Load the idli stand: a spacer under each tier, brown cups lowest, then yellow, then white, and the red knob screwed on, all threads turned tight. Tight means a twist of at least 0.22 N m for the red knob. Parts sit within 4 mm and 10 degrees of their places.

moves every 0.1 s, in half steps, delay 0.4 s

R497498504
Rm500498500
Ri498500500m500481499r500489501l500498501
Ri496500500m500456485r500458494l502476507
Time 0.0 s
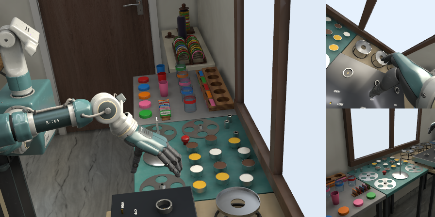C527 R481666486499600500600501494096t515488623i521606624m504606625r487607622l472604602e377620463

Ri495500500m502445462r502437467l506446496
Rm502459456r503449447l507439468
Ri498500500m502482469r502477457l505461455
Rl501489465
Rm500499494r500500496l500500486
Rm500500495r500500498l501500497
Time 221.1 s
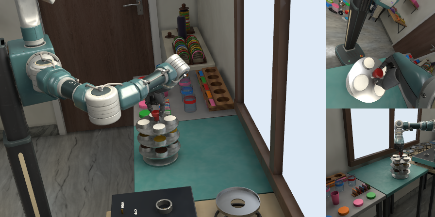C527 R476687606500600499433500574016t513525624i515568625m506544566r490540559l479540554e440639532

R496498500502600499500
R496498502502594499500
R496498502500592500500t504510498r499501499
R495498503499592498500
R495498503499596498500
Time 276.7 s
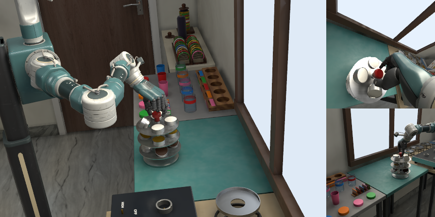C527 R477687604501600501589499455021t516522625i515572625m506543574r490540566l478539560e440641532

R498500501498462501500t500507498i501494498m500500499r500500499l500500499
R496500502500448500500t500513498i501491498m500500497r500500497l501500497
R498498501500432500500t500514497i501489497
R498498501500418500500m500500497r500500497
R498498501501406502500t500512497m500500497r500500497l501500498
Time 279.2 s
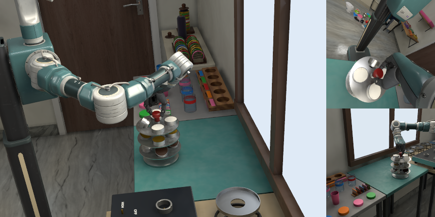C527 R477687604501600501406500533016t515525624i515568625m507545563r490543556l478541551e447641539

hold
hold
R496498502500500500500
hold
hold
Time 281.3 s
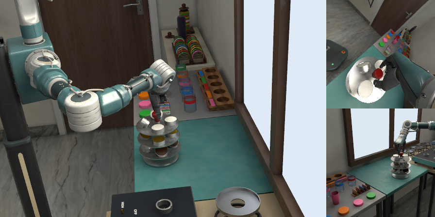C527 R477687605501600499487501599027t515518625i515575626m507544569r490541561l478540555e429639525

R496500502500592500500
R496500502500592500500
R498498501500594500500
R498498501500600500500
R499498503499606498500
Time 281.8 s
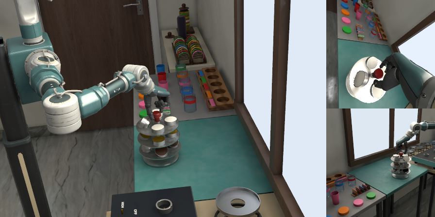C527 R477687604500600499566500575026t515518625i515575625m507544574r490540566l478539559e416635518

R499498503499612498500
R498498501499610498500t500505500i500496500e602506570
R498498501498594501500
R497496499497568499500t500505500i500496500
R494500501498536501500t500505500i500496500
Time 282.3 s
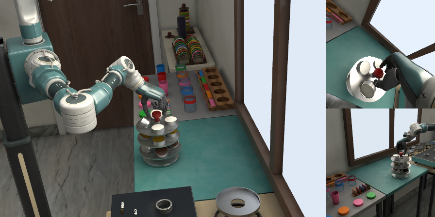C527 R476687604500600500600500500026t515518625i515575625m507544574r490540566l478539559e426639523

R496500500498508501500t500504500i500496500
R497500499498488501500t500505500i500496500
R498500501498474501500t500503499i500498499
R498500501498460501500t500507498i500494499m500500498r500500498l500500499
R498500501500446500500t500511497i501490498m500500497r500500497l501500497
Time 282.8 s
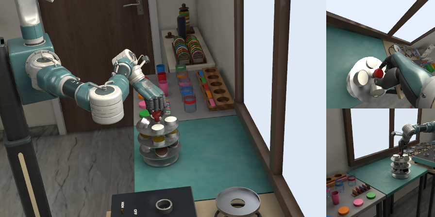C527 R477687604501600500583499444018t515524625i515570625m507544574r490540566l478539559e444641537

R498500501500430500500m500500497
R498500501500416500500t500513497i502490498m500500497r500500497l501501497
R498498501501404502500t499512497m500500497r500500497
R498498501501398502500m500500497l501500498
R499500503502400499500m500500497r500500497l500500498
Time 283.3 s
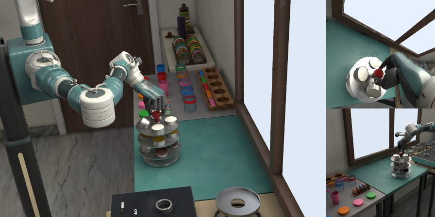C527 R477687604500600499596500473016t516525624i515569625m507544572r490540564l479539558e439640531

R499498503502404499500
R499498503502408499500m500500497r500501497l500500498
R499498503503410501500
R499498503503410501500m500500497l500501498
R500498504500406500500m500501498r499501499
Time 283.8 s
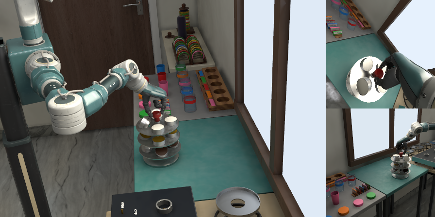C527 R476687604500600499586501551016t516525624i516569625m507544567r490540560l479540554e419637519

R500498504500400500500e551504523
R498498505500392500500
R498498505500384500500m500501499r500501499l500501499e578508545
R498498505500380500500
R498498505498380501500e588506564
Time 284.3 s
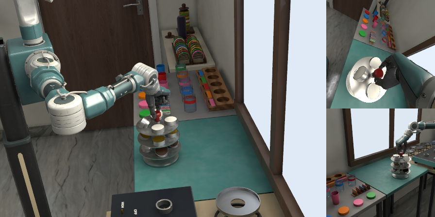C527 R476687604500600499524501597016t516525624i516568625m507544564r490541557l478541552e419637519

R496498505498382501500
R496498505497388499500
R496498505498400501500
R496498505498414501500
R496498505497434499500
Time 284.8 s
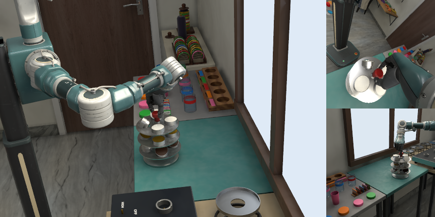C527 R477687604501600500433500574017t517525624i516568625m507546563r490542556l478542551e438639530

R496498505497452499500
R496498505497472499500
Rt497512497r500501500
hold
hold
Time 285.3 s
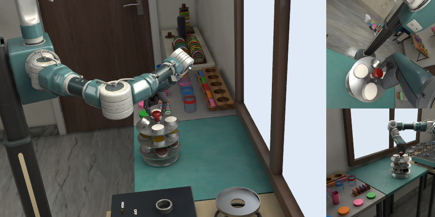C527 R476687604500600500401500510017t517525624i516568625m507546563r490542556l478542551e451641544

R496498502500500500500
hold
hold
hold
R496500505497498499500t497509498i500493498
R496500505497502499500t499503500i500497500
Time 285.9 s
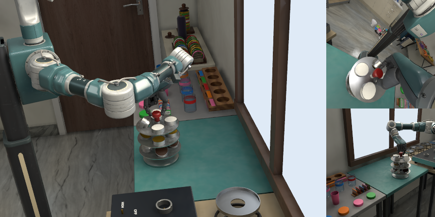C527 R476687604500600500400500502017t517525624i516568625m507546563r490543556l478542551e452641546

R496500505497524499500t500499500i500501500
R497500504499552498500t500499500i500502500
R498500501499584498500t499499500i500502500
R497498499499604498500t500498500i500503500
R496498497499616498500t500495500i500505500m500499502r500499501l500499501
R496498497502620499500t500495500m500498506r500500503e422484428
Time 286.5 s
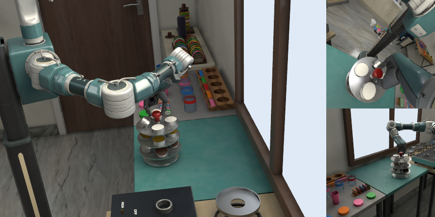C527 R476687605500600500400500507018t517523625i516568625m507546563r490543556l478542551e452641545

R500498500502620499500t499497500m500498507r500499504l500499504
R500498500502620499500i499502500m500499507r500499503l501499503
R498500501501616497500m500500506r500497504l501499506
R498498501501612497500r500498504
R496498502501604497500l500499504
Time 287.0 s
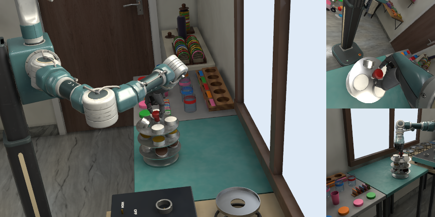C527 R476687605500600499440501580025t516519625i516574625m507544565r490542557l478541551e438640531

R496498502502596499500r500500502l500500502
R496498502502592499500r500500502
R496500502500592500500
R496500502500592500500
R498498501499594498500r500500501
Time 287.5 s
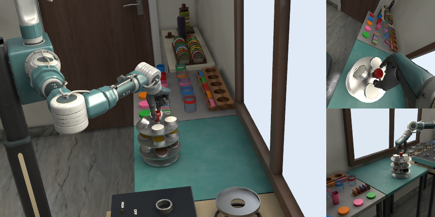C527 R477687604500600499532501595027t515517625i515576625m507543574r490540564l478539558e419637519

R498498501499598498500
R498498501499606498500
R498500501499612498500e599514559
R498498501499610498500t499505500i500496500
R498496501499592498500i500495500
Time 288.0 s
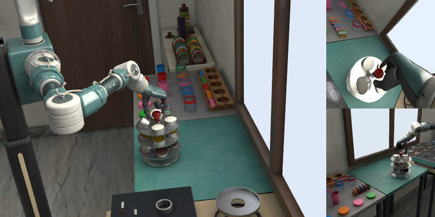C527 R476687604500600499590501544027t515517625i515576625m507544574r490540566l478539559e419637519

R496498502498568501500t500505500i500495500
R496500500498536501500t500505500i500495500
R496500500498510501500t500505500i500495500
R496500500498488501500t500505500i500495500
R498500501498474501500t500503499i500497499
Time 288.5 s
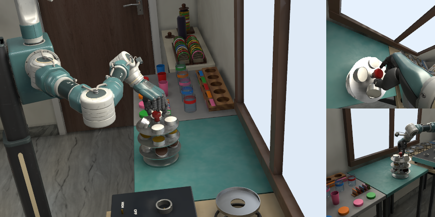C527 R477687604501600500591499458022t515521625i515573625m507543574r490540566l478539559e440640533

R498500501498460501500t500507498i501493498m500500498r500501498l501500499
R498500501500446500500t500509498i502491498m500500497r500500497l501500497
R498500501500430500500m500500497r500500497
R498498501501416502500t499509498m500500497r500500497
R499500503501404502500m500500497r500500497l500500498
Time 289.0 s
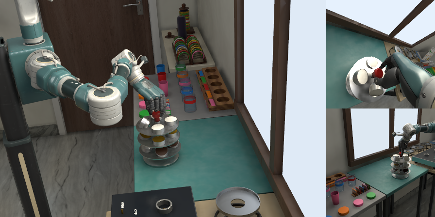C527 R477687604500600499587499451017t516524625i515569626m507543574r490540566l478539559e443641535

R499500503503398501500m500500497r500500497l501500498
R496500502502400499500
R496498502502404499500m500500497r500500497l500501498
R499498503502408499500
R499498503503410501500m500500497r500501498l500500498
